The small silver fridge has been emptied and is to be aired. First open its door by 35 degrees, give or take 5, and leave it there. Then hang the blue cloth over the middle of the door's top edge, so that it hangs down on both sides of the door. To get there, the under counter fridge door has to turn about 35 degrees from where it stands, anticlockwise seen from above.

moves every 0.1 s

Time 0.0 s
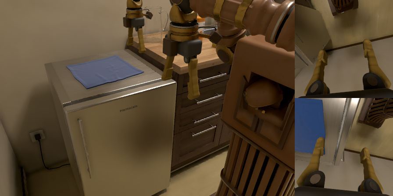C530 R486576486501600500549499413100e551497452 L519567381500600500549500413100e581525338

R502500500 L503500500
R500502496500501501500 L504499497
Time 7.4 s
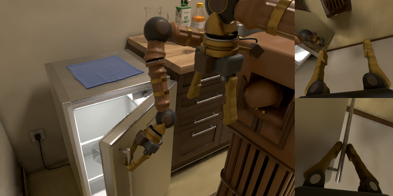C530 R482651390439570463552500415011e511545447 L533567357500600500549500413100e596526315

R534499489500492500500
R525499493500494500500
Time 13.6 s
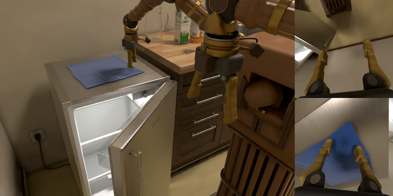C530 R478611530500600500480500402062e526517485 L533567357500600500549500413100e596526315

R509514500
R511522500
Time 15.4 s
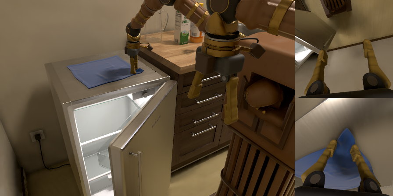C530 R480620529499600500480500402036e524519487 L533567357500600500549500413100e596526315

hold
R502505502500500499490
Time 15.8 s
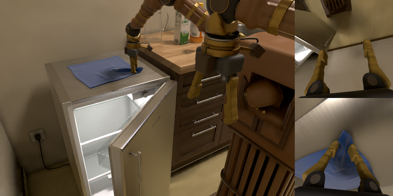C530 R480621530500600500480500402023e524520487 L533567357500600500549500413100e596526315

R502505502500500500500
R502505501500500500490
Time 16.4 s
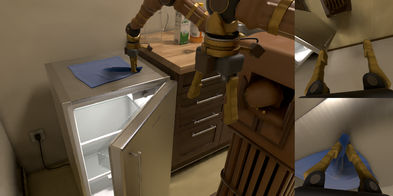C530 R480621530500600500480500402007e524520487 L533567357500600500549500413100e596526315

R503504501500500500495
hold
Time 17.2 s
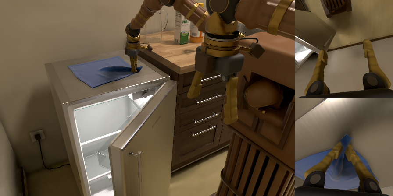C530 R480621530500600500480500402004e524520487 L533567357500600500549500413100e596526315

hold
R501497497500501500500
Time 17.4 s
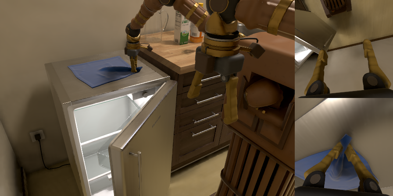C530 R480621530500600500480500402004e524520487 L533567357500600500549500413100e596526315

R499489491501501501500
R496476482502502502500
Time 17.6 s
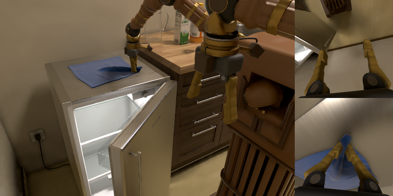C530 R480620528500600500480500402004e524519486 L533567357500600500549500413100e596526315

R493463473503503503500
R491451466503504504500
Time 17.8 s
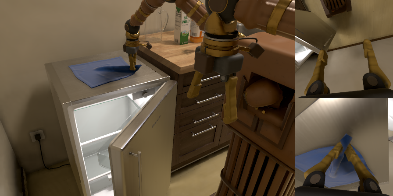C530 R479614524498600502478502402004e526516482 L533567357500600500549500413100e596526316

R490446462503504504500e508483446
R490442460504504504500e511485443
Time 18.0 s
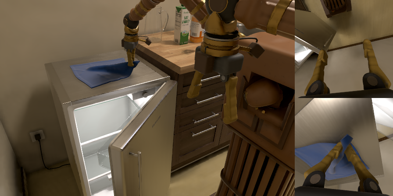C530 R477606518495600504476503403004e529511475 L533567357500600500549500413100e596526316

R490441458504504504500e512488443
R492441457504504504500e515491446
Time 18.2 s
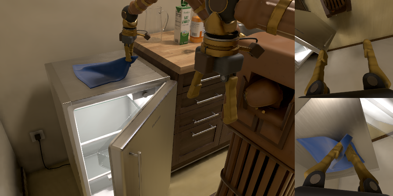C530 R475597511493600507474505404003e532508467 L533567357500600500549500413100e596526316

R493441457504504504500e516493448
R495441457504504504500e517496451
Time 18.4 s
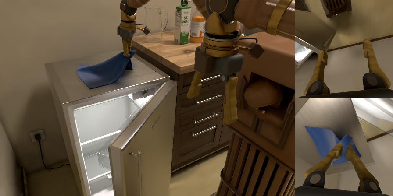C530 R474588504491599509471507404003e536505459 L533567357500600500549500413100e596526316

R497440457504505504500e517498453
R499440456504505504500e517500455
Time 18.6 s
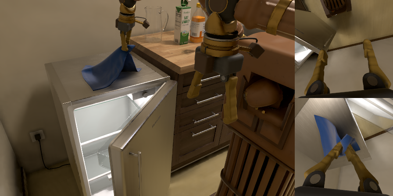C530 R473578498489599512469508405003e540503452 L533567357500600500549500413100e596526316

R501441456504505504500e517502458
R503442455504504504500e516504461
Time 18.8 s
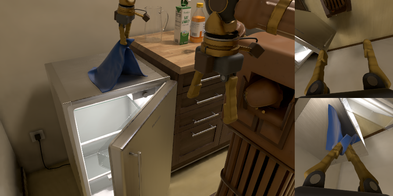C530 R473569491487598515466510406003e545502445 L533567357500600500549500413100e596526316

R505442455504504504500e516506464
R508442455504504504500e515507467
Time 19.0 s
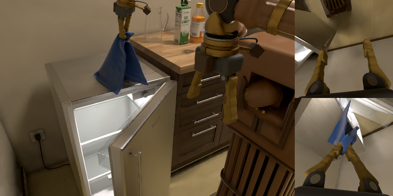C530 R473560483485597517464511407003e550502440 L533567357500600500549500413100e596526316

R509442456504504504500e513508470
R511442456504505504500
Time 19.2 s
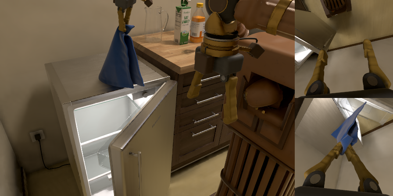C530 R475551476483597520462512409003e554502435 L533567357500600500549500413100e596526316

R512443456504505504500
R511447459504504504500
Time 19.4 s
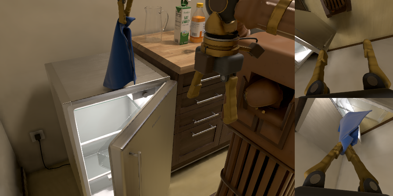C530 R476542469482596523459513410003e558502431 L533567357500600500549500413100e596526316

R511453463503503504500e503503493
R508463471503503503500e498502499
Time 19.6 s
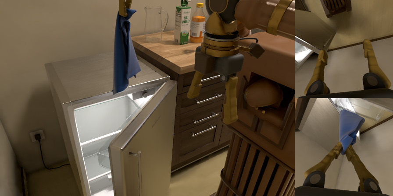C530 R478535463480595525457514411003e561502429 L533567357500600500549500413100e596526316

R507472479e495500504
R505483488
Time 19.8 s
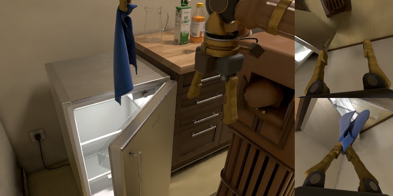C530 R479531460480594526456515412003e563501429 L533567357500600500549500413100e596526316

hold
hold
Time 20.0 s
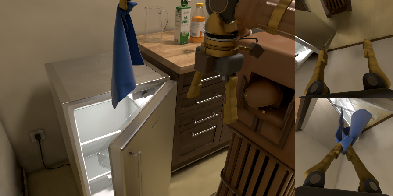C530 R479529459480594526456515412003e564501430 L533567357500600500549500413100e596526315

hold
hold
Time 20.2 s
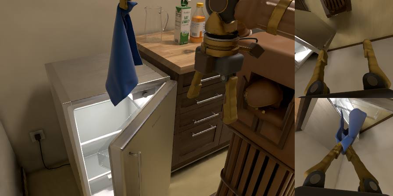C530 R479529459480594526456515412003e564500430 L533567357500600500549500413100e596526315

hold
hold
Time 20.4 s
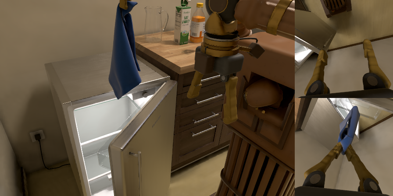C530 R479529459480594526456515412003e564500430 L533567357500600500549500413100e596526315

R501500501
hold
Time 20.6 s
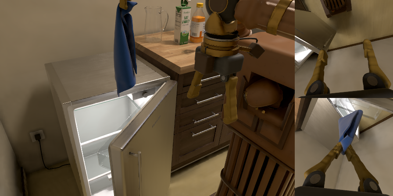C530 R479529459480594526456515412003e564500430 L533567357500600500549500413100e596526315

hold
R502500501
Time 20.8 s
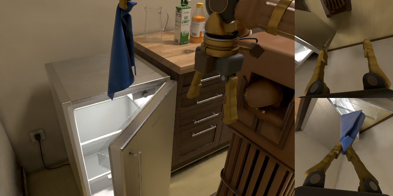C530 R479529459480594526456515412003e563500430 L533567357500600500549500413100e596526315

hold
hold
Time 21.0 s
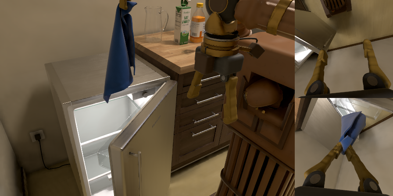C530 R479530459480594526456515412003e563500430 L533567357500600500549500413100e596526315

hold
hold
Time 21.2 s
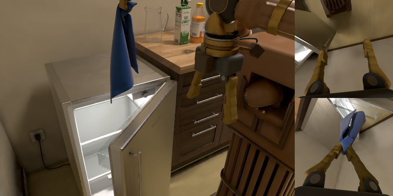C530 R479530459480594526456515412003e564500430 L533567357500600500549500413100e596526315

hold
hold
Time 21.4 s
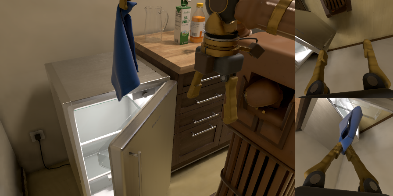C530 R479530459480594526456515412003e564500430 L533567357500600500549500413100e596526315

hold
hold
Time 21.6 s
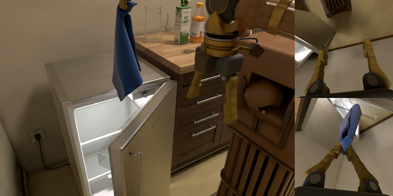C530 R479530459480594526456515412003e564500430 L533567357500600500549500413100e596526315

hold
hold
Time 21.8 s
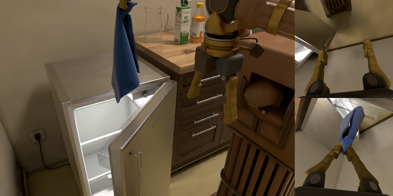C530 R479530459480594526456515412003e564500430 L533567357500600500549500413100e596526315

hold
hold
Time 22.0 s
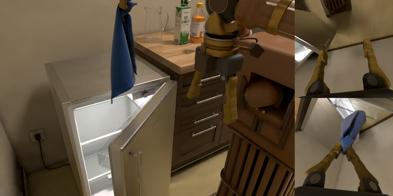C530 R479530459480594526456515412003e564500430 L533567357500600500549500413100e596526315

hold
hold
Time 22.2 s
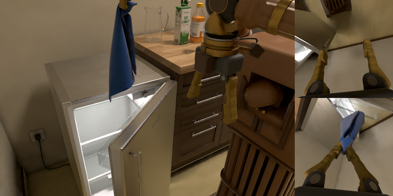C530 R479530459480594526456515412003e564500430 L533567357500600500549500413100e596526315

hold
hold
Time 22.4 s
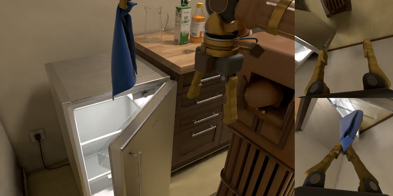C530 R479530459480594526456515412003e564500430 L533567357500600500549500413100e596526315

hold
hold
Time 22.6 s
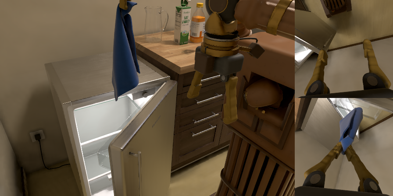C530 R479530459480594526456515412003e564500430 L533567357500600500549500413100e596526315

hold
hold
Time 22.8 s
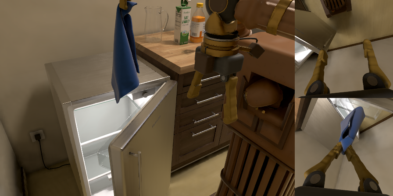C530 R479530459480594526456515412003e564500430 L533567357500600500549500413100e596526315

hold
hold
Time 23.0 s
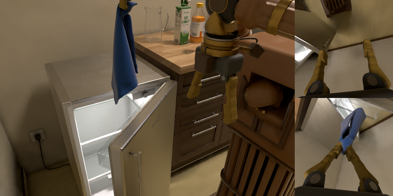C530 R479530459480594526456515412003e564500430 L533567357500600500549500413100e596526315

hold
hold
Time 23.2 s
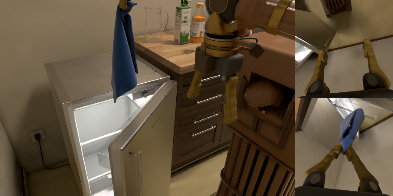C530 R479530459480594526456515412003e564500430 L533567357500600500549500413100e596526315

hold
hold
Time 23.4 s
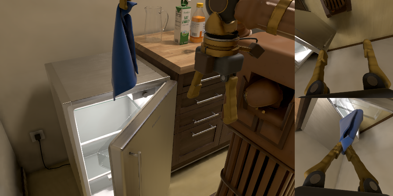C530 R479530459480594526456515412003e564500430 L533567357500600500549500413100e596526315

hold
hold
